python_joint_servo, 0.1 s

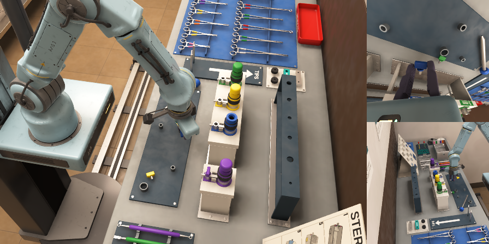R joints 12 28 16 125 -13 30 -39, 468 22 84, 2 9 -100, -62 78 5, 26. Torso joints 576. Base. Camera 597 -623 917, -12 62 -77, 98 19 0
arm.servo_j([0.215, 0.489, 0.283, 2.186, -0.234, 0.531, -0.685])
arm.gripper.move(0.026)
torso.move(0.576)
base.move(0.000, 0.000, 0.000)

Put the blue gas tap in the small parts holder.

arm.servo_j([0.045, 0.567, 0.106, 2.237, -0.204, 0.345, -0.382])
arm.gripper.move(0.000)
